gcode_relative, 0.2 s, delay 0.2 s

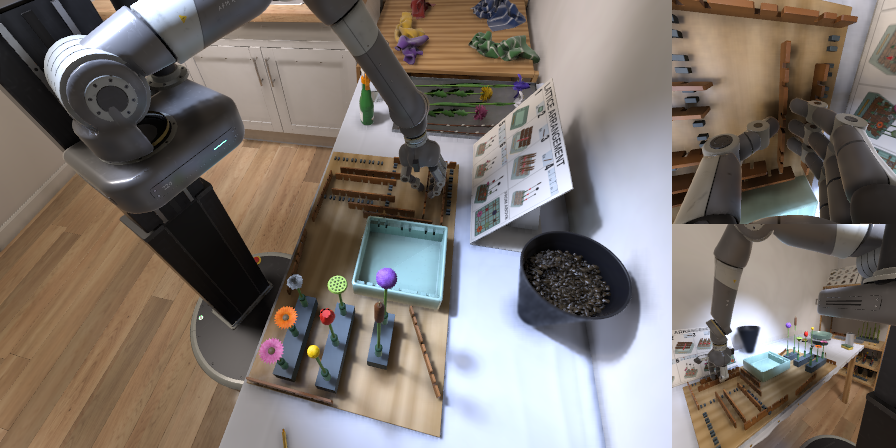R 419 531 53, 24 10 -97, 89 37 26, 12, tips 0 -19 176, 30 16 178, 0 16 178, -30 16 178. Base. Camera 682 -148 835, -42 42 -80, 79 60 -10

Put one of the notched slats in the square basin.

G91 G1 X-0.5 Y0.3 Z-0.8 A0.0 B0.0 C0.0 S11.8
